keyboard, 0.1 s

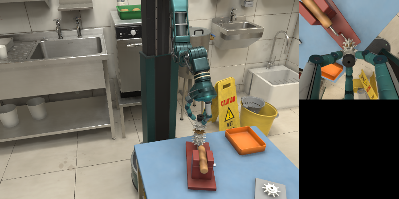R 189 562 818, 0 100 -1, -29 1 96, 36, tips 0 -27 153, 22 13 152, -23 13 153. Base. Camera 1591, -1 50 86, 100 2 0

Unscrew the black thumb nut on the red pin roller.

> x3 thumb 0 3 0 index -2 -1 0 middle 3 -2 0
